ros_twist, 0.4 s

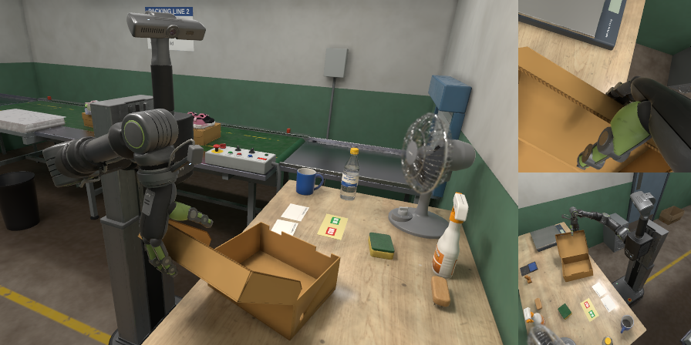R 440 -453 1088, 39 51 -76, -26 -73 -63, 83, tips 16 -2 113, 25 100 109, 6 103 114, -11 102 110, -29 96 92. Camera 735 -868 1427, -34 87 -36, 92 38 4

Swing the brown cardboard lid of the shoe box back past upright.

twist: {linear: {x: -0.016, y: -0.050, z: -0.063}, angular: {x: 0.41, y: -0.12, z: 0.02}}
gripper: {position: 0.083}
thumb: {thumb_x: 0.000, thumb_y: 0.000, thumb_z: 0.000}
index: {index_x: 0.000, index_y: 0.000, index_z: 0.000}
middle: {middle_x: 0.000, middle_y: 0.000, middle_z: 0.000}
ring: {ring_x: 0.000, ring_y: 0.000, ring_z: 0.000}
little: {little_x: 0.000, little_y: 0.000, little_z: 0.000}
